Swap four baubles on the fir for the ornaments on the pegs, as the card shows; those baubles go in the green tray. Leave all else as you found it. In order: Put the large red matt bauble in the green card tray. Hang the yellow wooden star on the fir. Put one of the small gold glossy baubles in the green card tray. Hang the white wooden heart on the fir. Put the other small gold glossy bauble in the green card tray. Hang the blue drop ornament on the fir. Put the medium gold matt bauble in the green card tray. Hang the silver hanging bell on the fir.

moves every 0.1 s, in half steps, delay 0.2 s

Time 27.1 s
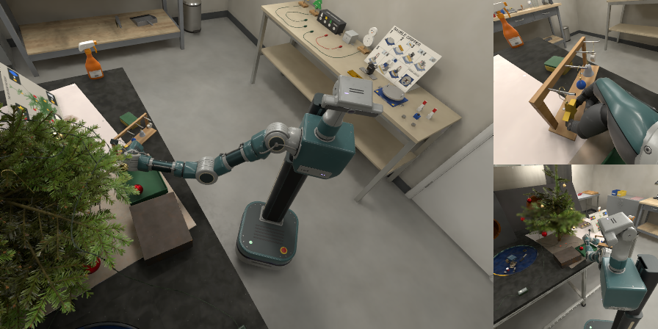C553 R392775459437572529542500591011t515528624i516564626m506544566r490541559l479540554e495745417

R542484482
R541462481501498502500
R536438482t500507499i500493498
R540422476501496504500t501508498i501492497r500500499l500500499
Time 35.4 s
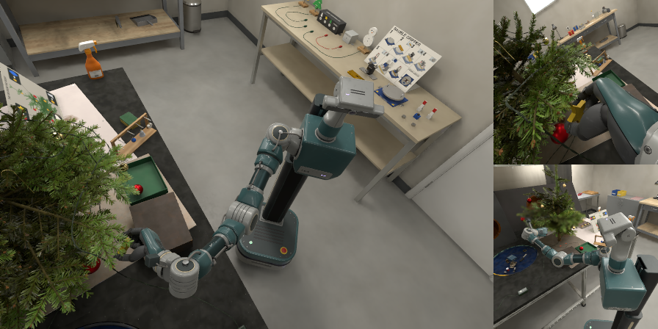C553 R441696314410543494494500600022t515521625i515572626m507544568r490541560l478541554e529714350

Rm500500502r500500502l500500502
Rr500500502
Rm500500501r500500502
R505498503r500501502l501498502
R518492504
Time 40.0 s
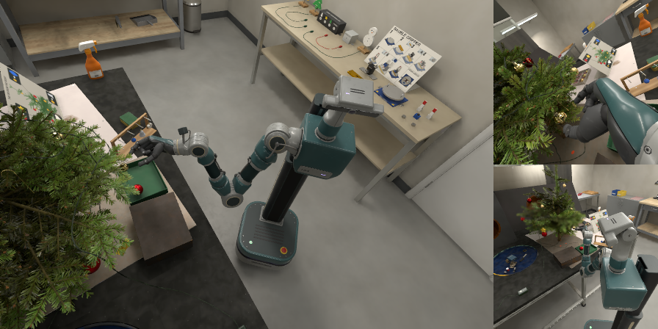C553 R431702394429526435432500573029t515516625i515577625m506543574r490540566l479539560e523764401

R478506479t500506499i500496500
R484504482
R487504487t500506500i500496500
Ri500496500
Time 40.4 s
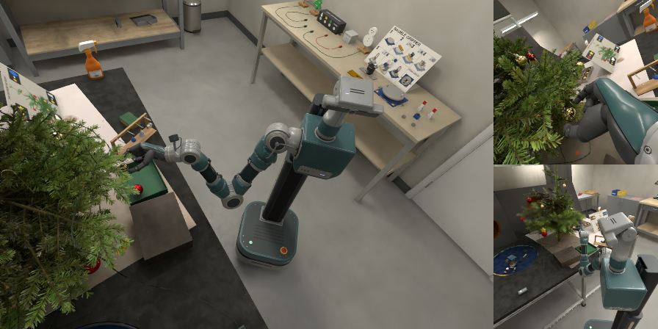C553 R425704389429526435432500573028t515517625i515577625m506543574r490540566l479539560e522763399

Rt500503500i500496500
Rt500504500i500496500
Rt500504500i500496500
Rt500504500i500496500
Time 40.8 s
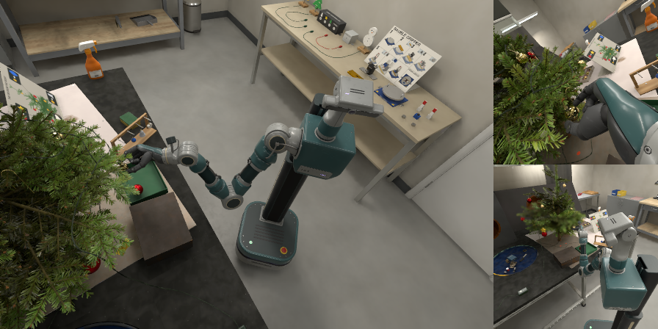C553 R423705387429526435432500574018t515524624i515571625m506543574r490540566l479539560e522762398

Rt499500500i499500500
Rt500504499i500496499m500500499r500500499l500500499
Rt501508498i501492498m500500497r500500497l500500497
Rt501511497i501489497l501500497
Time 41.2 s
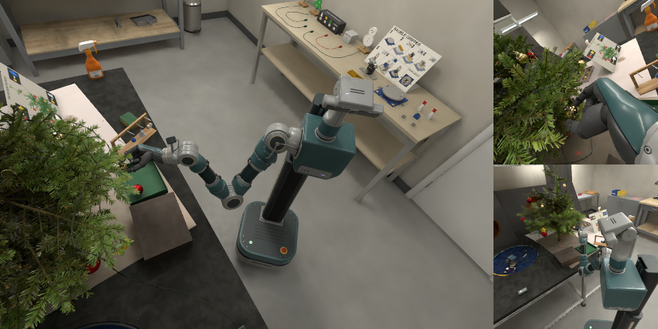C553 R423705387429526435432500574015t515526625i515569625m506543574r490540566l479539560e522762398

Rm500500497r500500497l501501497
R505494503t501511498m500500497r500500497l501501497
R509488505m500500497r500500497
R519484511t501511497i502490498m500500497r500500497l500500498
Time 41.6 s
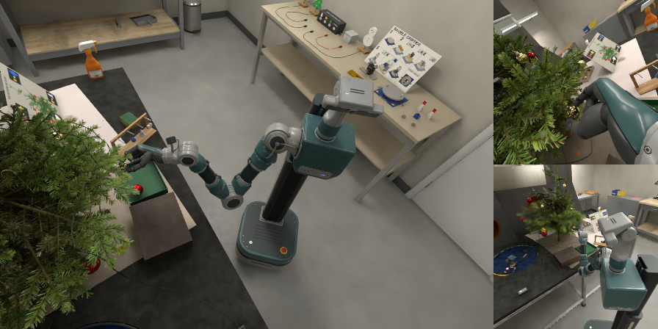C553 R423705387429526435432500574013t515527624i515568625m506544570r490540563l479540556e522762398

R530486515m500500497r500500497l500500498
R538492519
R539494520m500500497r500501498l500501498e511510511
R541496523e511512514
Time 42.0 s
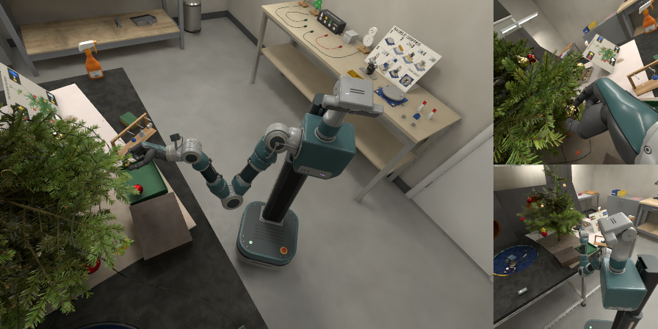C553 R427703389429526435432500574013t515528624i515568625m506544566r491540559l479540553e522762398

R548498531e514512514
R539506543502504496500t500510498m500501498r499501499l500501499e510510515
R508518565506508488500e486500524
R476530583511514481500e465492530
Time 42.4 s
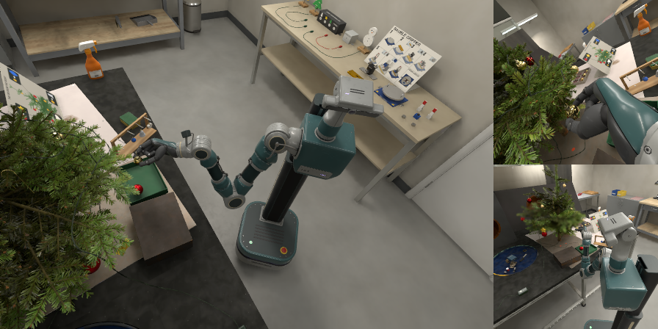C553 R436702394429526435432500574013t515528624i515568625m506544564r491541557l479541552e525765400

R458538589513516477500r500502499e460488534
R456548583514518476500e469490532
R457558572513518477500e482496529
R457572559513518477500e493502523
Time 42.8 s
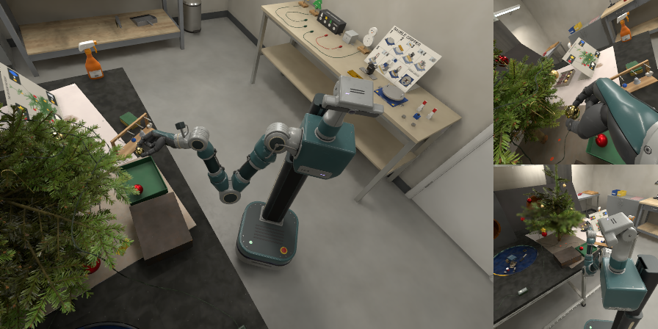C553 R431710410427540444440503580013t515528624i516568625m506545563r490542556l478542551e521764406

R459582548513518477500e500506520
R462592535514520476500e508508514
R469598522514518476500e513510507
R474600513514518479500e515508503
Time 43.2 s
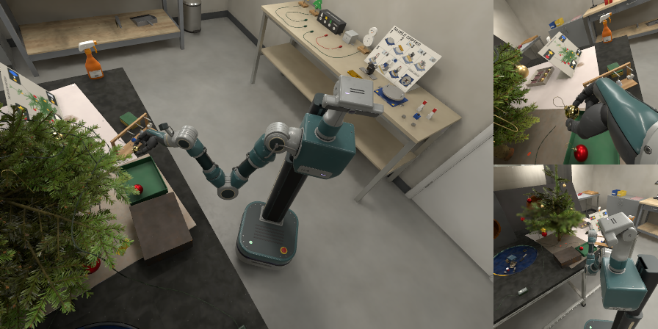C553 R423723421429554455449504586013t515528624i516568625m506545562r490543556l478542551e519764411

R476602509514518479500e513508500
R478598507512516480500e507502499
R481586508511514481500e500500497
R485570507508512484500e496498498
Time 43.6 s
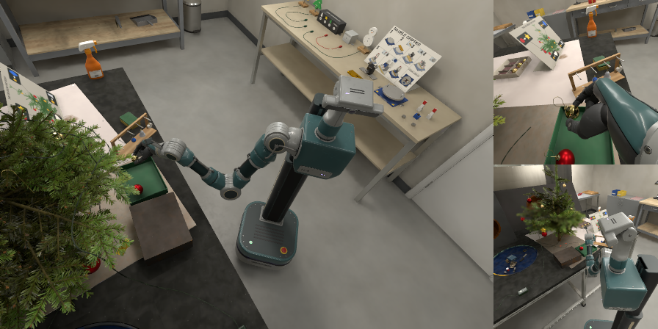C553 R416747426435571472463502593013t515528624i516568625m506545562r490543556l478542551e522766412

R490550503507510489500e494496499
R494530502505506493500
R498512501t502510497
R501502502
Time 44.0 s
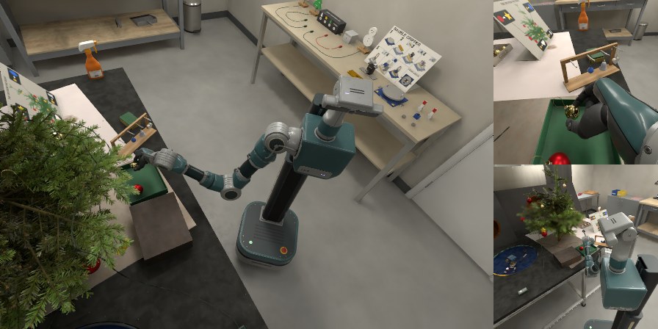C553 R412761427440578481470500596013t515528624i516568625m506545562r490543556l478542551e522766411

hold
hold
R499510498
R493522495
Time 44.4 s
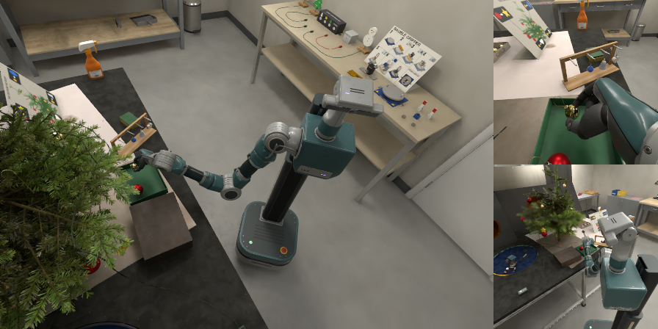C553 R412762427441579482471500596013t516528624i516568625m506545562r490543556l478542551e522766411

R487538493
R484548490500502500500
R485552491
R489548493
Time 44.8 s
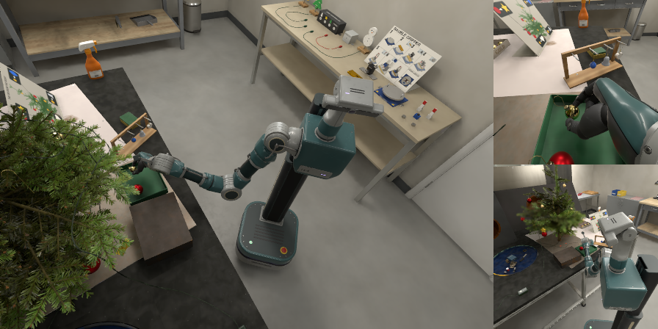C553 R410768426441579482471500596013t516528624i516568625m506545562r490543556l478542551e522766411

R496538498
R502528499
R503514500
hold
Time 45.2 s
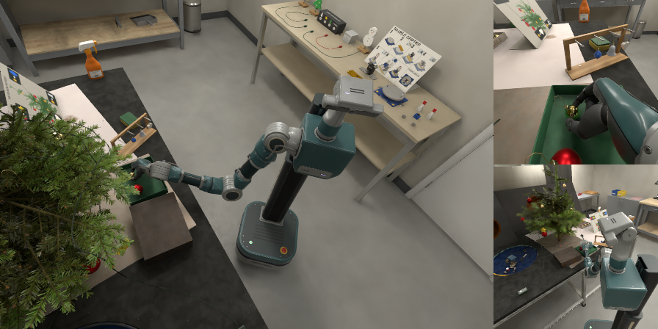C553 R408777424441579482472500596013t516528624i516568625m506545562r490543556l478542551e523767411

hold
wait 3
R501496502
hold
hold
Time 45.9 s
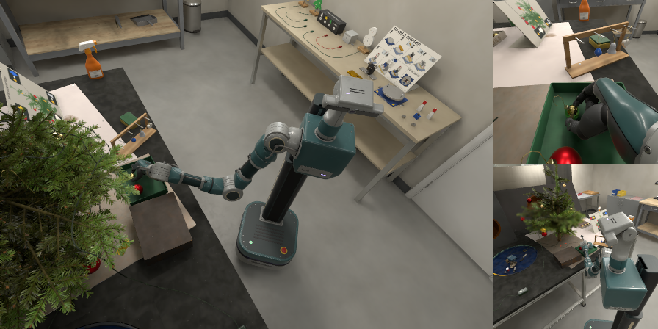C553 R408779424441579483472500596013t516528624i516568625m506545562r490543556l478542551e524767411

hold
Rt500505499i500495499
Rt501500500i500499500
Rt500499500i500501500
Rt500499500i500502500
Rt500498500i501502500
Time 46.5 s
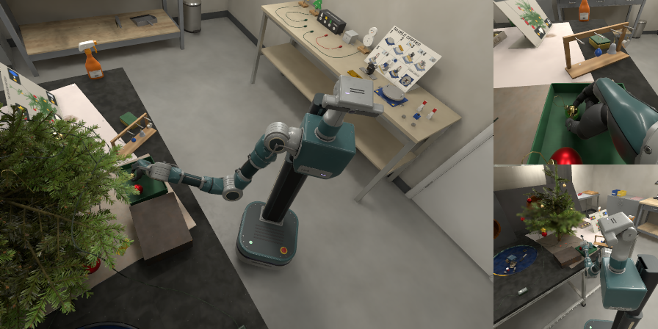C553 R408778424441579483472500596015t516527624i515568625m506545562r490543556l478542551e524767411

Rt500497500i501503500
Rt500495500i500503500m500500501r500500501l500500501
Rm500499506r500497503l501498503
Rt499496500m500498507r500498506l500499503
